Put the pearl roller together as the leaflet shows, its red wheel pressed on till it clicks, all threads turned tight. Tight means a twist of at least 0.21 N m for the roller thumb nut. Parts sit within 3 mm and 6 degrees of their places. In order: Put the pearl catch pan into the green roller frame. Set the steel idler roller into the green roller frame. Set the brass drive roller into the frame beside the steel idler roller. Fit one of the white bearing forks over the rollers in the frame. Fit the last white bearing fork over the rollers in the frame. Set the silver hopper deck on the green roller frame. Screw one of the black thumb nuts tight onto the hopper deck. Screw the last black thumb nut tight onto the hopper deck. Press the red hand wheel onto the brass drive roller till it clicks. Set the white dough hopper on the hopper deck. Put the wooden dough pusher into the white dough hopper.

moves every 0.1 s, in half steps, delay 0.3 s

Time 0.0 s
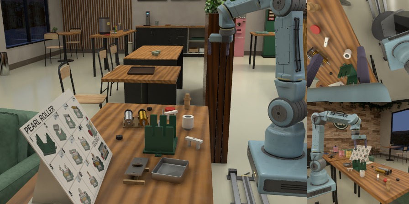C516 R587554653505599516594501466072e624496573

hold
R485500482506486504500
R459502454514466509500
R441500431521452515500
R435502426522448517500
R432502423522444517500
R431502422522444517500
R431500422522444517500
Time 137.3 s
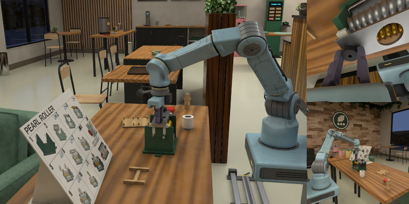C516 R505603555499600499543502590027e580526535

R503504514504500499512e498510488
R504504516e499512485
Re499508492
R500504504500492500500
R494502502500452500500
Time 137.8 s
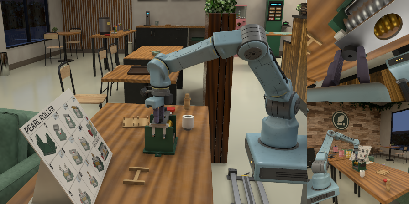C516 R505603555499600499552501585030e581528532

R487500505500408500500
R482498503500390500500
R482498498500386500500
R483500494499386498500
R484500491499386498500
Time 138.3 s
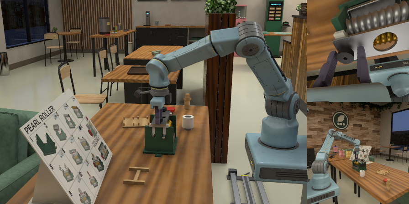C516 R504603557500600500520500598039e579526536

R487500488500388500500
R490498485498386501500
R492498484499386498500
R495500482499386498500
R501500480499386498500
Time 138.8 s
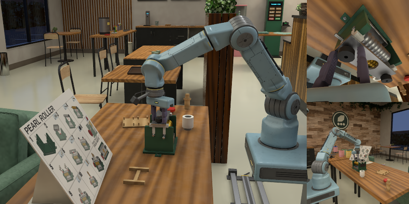C516 R500603556500600500424500565039e576521548

R504500481499386498500
R505500485500388500500
R509500486500386500500
R515500488499386498500
R516500492499388498500
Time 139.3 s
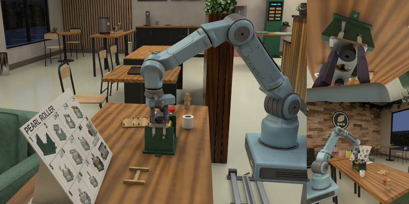C516 R499603551501600501411501455039e574519557

R518498495500388500500
R518500497500386500500
R515500501500388500500
R515500505500388500500
R512498510500388500500
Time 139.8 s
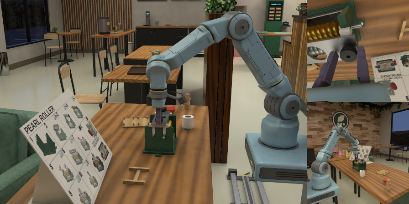C516 R503603548500600501498501400039e575516565

R509500513501396497500
R504500509502432499500
R501500504500476500500
hold
hold
